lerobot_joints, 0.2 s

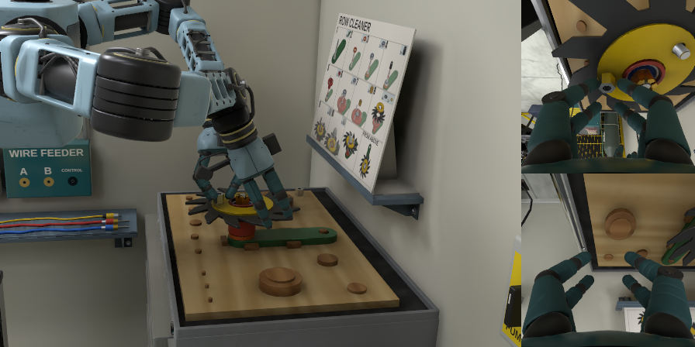R joints 90 63 -101 132 59 -74 -16, 450 -198 178, 42 0 -91, 0 100 0, 42, tips 19 -29 131, 19 29 131, -19 28 131, -19 -29 131. L joints 104 34 -121 117 93 -42 -100, 391 24 132, 2 -37 -93, 100 4 1, 22, tips 19 19 130, 19 -20 131, -19 -17 130, -19 17 130. Torso joints 900. Base. Camera 217 -1198 563, 19 93 -30, 98 -19 4
{"right_j1.pos": 90.4, "right_j2.pos": 63.1, "right_j3.pos": -100.9, "right_j4.pos": 131.7, "right_j5.pos": 58.6, "right_j6.pos": -74.2, "right_j7.pos": -15.8, "right_grip.pos": 37, "right_thumb_x.pos": 19.0, "right_thumb_y.pos": -29.1, "right_thumb_z.pos": 130.8, "right_index_x.pos": 18.6, "right_index_y.pos": 28.9, "right_index_z.pos": 130.8, "right_middle_x.pos": -18.6, "right_middle_y.pos": 28.5, "right_middle_z.pos": 130.8, "right_ring_x.pos": -18.6, "right_ring_y.pos": -28.6, "right_ring_z.pos": 130.9, "left_j1.pos": 103.8, "left_j2.pos": 34.3, "left_j3.pos": -121.5, "left_j4.pos": 117.3, "left_j5.pos": 93.2, "left_j6.pos": -42.2, "left_j7.pos": -100.1, "left_grip.pos": 20, "left_thumb_x.pos": 18.6, "left_thumb_y.pos": 18.9, "left_thumb_z.pos": 130.5, "left_index_x.pos": 18.6, "left_index_y.pos": -19.5, "left_index_z.pos": 131.1, "left_middle_x.pos": -18.6, "left_middle_y.pos": -16.7, "left_middle_z.pos": 129.8, "left_ring_x.pos": -18.6, "left_ring_y.pos": 16.9, "left_ring_z.pos": 129.9, "t1.pos": 900.4, "forward.pos": 0.0, "left.pos": 0.0, "turn_left.pos": 0.0}

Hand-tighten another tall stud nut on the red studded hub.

{"right_j1.pos": 90.5, "right_j2.pos": 63.0, "right_j3.pos": -100.9, "right_j4.pos": 131.6, "right_j5.pos": 58.8, "right_j6.pos": -74.2, "right_j7.pos": -15.9, "right_grip.pos": 37, "right_thumb_x.pos": 19.1, "right_thumb_y.pos": -28.4, "right_thumb_z.pos": 130.7, "right_index_x.pos": 18.6, "right_index_y.pos": 28.8, "right_index_z.pos": 130.4, "right_middle_x.pos": -18.6, "right_middle_y.pos": 28.8, "right_middle_z.pos": 130.9, "right_ring_x.pos": -18.6, "right_ring_y.pos": -28.9, "right_ring_z.pos": 131.0, "left_j1.pos": 106.2, "left_j2.pos": 32.0, "left_j3.pos": -123.5, "left_j4.pos": 124.0, "left_j5.pos": 69.8, "left_j6.pos": -44.8, "left_j7.pos": -44.6, "left_grip.pos": 20, "left_thumb_x.pos": 18.6, "left_thumb_y.pos": 18.7, "left_thumb_z.pos": 130.4, "left_index_x.pos": 18.6, "left_index_y.pos": -19.6, "left_index_z.pos": 131.0, "left_middle_x.pos": -18.6, "left_middle_y.pos": -18.1, "left_middle_z.pos": 130.3, "left_ring_x.pos": -18.6, "left_ring_y.pos": 18.1, "left_ring_z.pos": 130.4, "t1.pos": 899.7, "forward.pos": 0.0, "left.pos": 0.0, "turn_left.pos": 0.0}
